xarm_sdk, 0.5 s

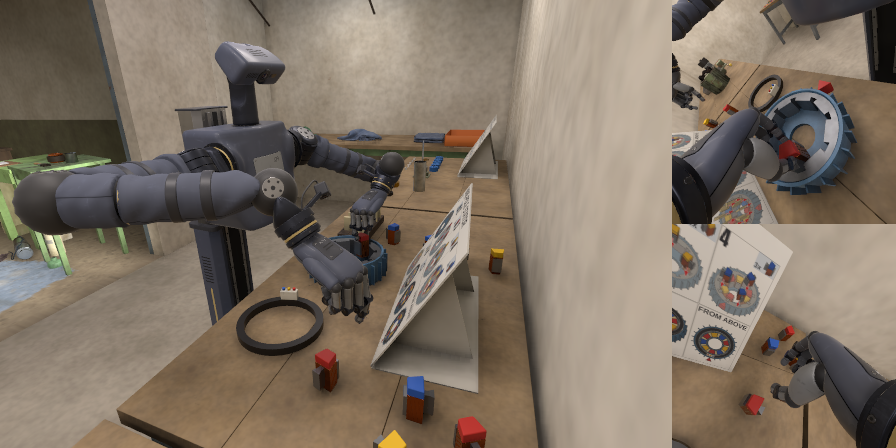R 521 -359 166, 2 5 -100, 100 -9 1, 19, tips 15 23 124, 15 71 125, 6 44 74, -10 40 66, -22 39 60. L 355 87 99, -2 -6 -100, 33 94 -7, 11, tips 14 -29 124, 17 -64 126, 7 -45 63, -10 -43 56, -22 -42 51. Base. Camera 741 -792 505, -44 82 -36, 89 46 -4
right.set_servo_cartesian([521.5, -358.5, 165.8, 179.2, -2.9, 84.6])
right.set_gripper_position(166)
right.move_thumb(14.9, 23.4, 124.3)
right.move_index(15.4, 70.7, 125.4)
right.move_middle(6.1, 43.6, 74.1)
right.move_ring(-9.7, 40.0, 66.0)
right.move_little(-21.5, 39.2, 59.6)
left.set_servo_cartesian([355.4, 87.0, 99.0, -176.3, 0.3, 160.8])
left.set_gripper_position(93)
left.move_thumb(14.3, -28.9, 124.0)
left.move_index(16.6, -63.9, 126.0)
left.move_middle(6.6, -45.0, 62.8)
left.move_ring(-10.3, -43.1, 56.1)
left.move_little(-22.1, -42.1, 50.7)
base.move(0.0, 0.0, 0.0)

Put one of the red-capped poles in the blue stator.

right.set_servo_cartesian([656.1, -387.0, 147.6, 177.2, -20.2, 55.9])
right.set_gripper_position(168)
right.move_thumb(14.7, 23.5, 124.7)
right.move_index(15.3, 71.1, 125.4)
right.move_middle(6.1, 43.5, 74.0)
right.move_ring(-9.8, 40.1, 65.2)
right.move_little(-21.4, 39.2, 59.6)
left.set_servo_cartesian([355.4, 86.9, 79.1, -176.2, 0.3, 160.8])
left.set_gripper_position(0)
left.move_thumb(15.6, -33.8, 123.1)
left.move_index(16.0, -58.9, 124.8)
left.move_middle(6.5, -45.0, 62.8)
left.move_ring(-10.6, -42.5, 56.0)
left.move_little(-21.7, -42.1, 50.5)
